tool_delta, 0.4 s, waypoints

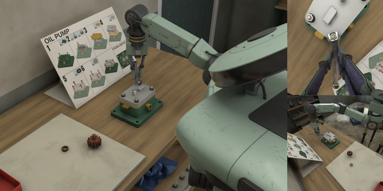R -20 738 1215, 0 100 1, -100 0 -5, 14. Base. Camera 848, 1 57 82, 100 -1 0

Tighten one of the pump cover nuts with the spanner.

R502486500500500537486 B500500500
